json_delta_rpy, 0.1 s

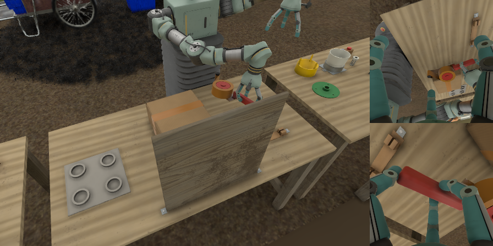R 618 18 188, 5 -13 -99, -97 -24 -2, 54, tips 0 -61 146, 14 16 148, -17 16 148. L 442 308 404, 9 -18 -98, 96 26 4, 142, tips 0 82 147, 71 -41 146, -71 -41 146. Base. Camera 1266 -568 921, -63 26 -73, 40 92 -2

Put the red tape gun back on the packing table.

{"right": {"position": {"x": 0.6, "y": -2.0, "z": 0.5}, "rotation": {"roll": 0.3, "pitch": -0.2, "yaw": -6.2}, "grip": 0.28}}
